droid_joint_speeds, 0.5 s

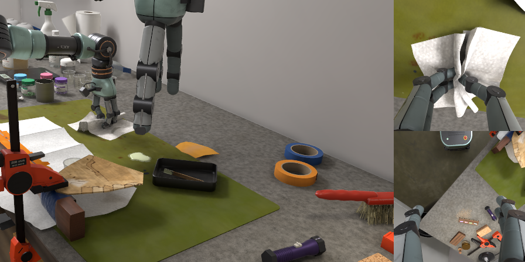R joints 104 -23 8 6 -111 -65, 632 16 359, 0 0 -100, 0 100 0, 126, tips 0 -75 146, 12 74 147, -12 74 147. L joints 23 65 37 -122 81 99, 364 786 22, 6 5 -100, -82 57 -2, 0, tips 0 6 142, 12 -9 145, -12 -8 145. Torso joints 762. Camera 706 -471 512, -4 93 -36, 99 8 9

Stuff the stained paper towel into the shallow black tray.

[-0.03, 0.00, 0.05, -0.01, -0.02, 0.00, 0.00, 0.000, 0.000, 0.000, 0.000, 0.000, 0.000, 0.000, 0.000, 0.000, -0.10, 0.10, 0.24, 0.11, 0.14, 0.15, 1.00, 0.000, 0.000, 0.000, 0.000, 0.000, 0.000, 0.000, 0.000, 0.000, 0.000]
